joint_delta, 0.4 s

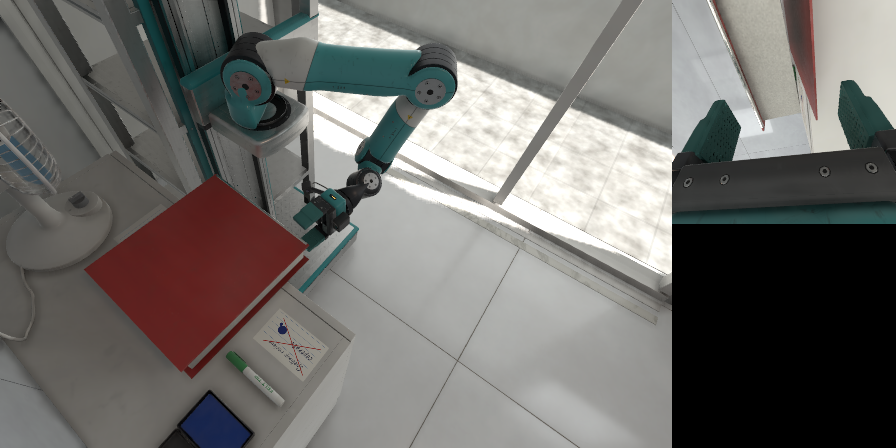R joints -28 79 130 67 28 35, 463 -227 35, -14 -99 -8, -1 8 -100, 94. Torso joints 666. Camera 758 -535 693, -32 46 -83, 79 61 3

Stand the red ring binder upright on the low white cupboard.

R540509507521456500500
